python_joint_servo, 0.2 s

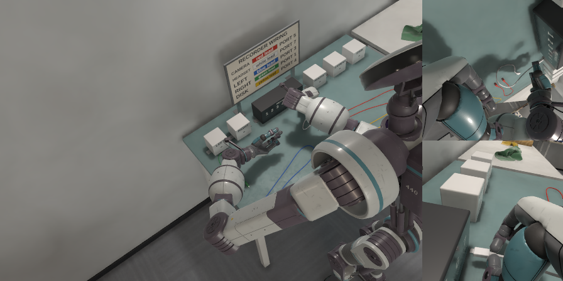R joints 29 6 -23 86 -33 -102 118, 696 -219 35, 36 -9 -93, -13 -99 4, 0, tips 25 42 133, 27 68 136, 9 56 79. L joints 41 46 -62 87 141 -55 73, 559 57 144, -9 -90 42, 0 42 91, 11, tips 21 -36 153, 23 -80 155, 9 -54 93. Torso joints 553. Base. Camera -343 649 1560, 59 -18 -79, -51 -84 -19
right.servo_j([0.511, 0.100, -0.399, 1.504, -0.574, -1.775, 2.052])
right.gripper.move(0.000)
right.move_thumb(0.025, 0.042, 0.133)
right.move_index(0.027, 0.068, 0.136)
right.move_middle(0.009, 0.056, 0.079)
left.servo_j([0.723, 0.802, -1.074, 1.519, 2.454, -0.961, 1.272])
left.gripper.move(0.011)
left.move_thumb(0.021, -0.036, 0.153)
left.move_index(0.023, -0.080, 0.155)
left.move_middle(0.009, -0.054, 0.093)
torso.move(0.553)
base.move(0.000, 0.000, 0.000)

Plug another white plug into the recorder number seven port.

right.servo_j([0.519, 0.097, -0.397, 1.491, -0.573, -1.770, 2.052])
right.move_thumb(0.026, 0.047, 0.130)
right.move_index(0.028, 0.063, 0.133)
left.move_middle(0.009, -0.054, 0.092)
